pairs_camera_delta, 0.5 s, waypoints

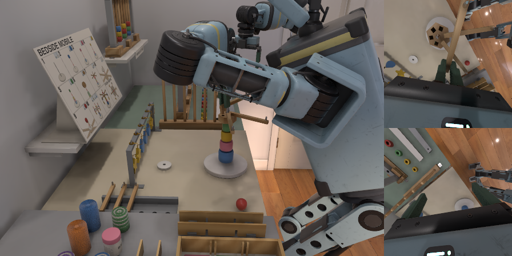R 230 -282 1349, 1 90 43, 88 20 -43, 110. L 110 -83 1014, 10 89 45, 63 29 -72, 11. Base. Camera 653, -1 -90 -43

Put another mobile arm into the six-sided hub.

R: position x=+0 y=+0 z=+0 rotation rx=+0.0 ry=+0.0 rz=+0.0 | L: position x=+49 y=-23 z=+69 rotation rx=-0.6 ry=+7.4 rz=+7.9 grip=-11 | base forward=+0 left=+0 turn_left=+0.0
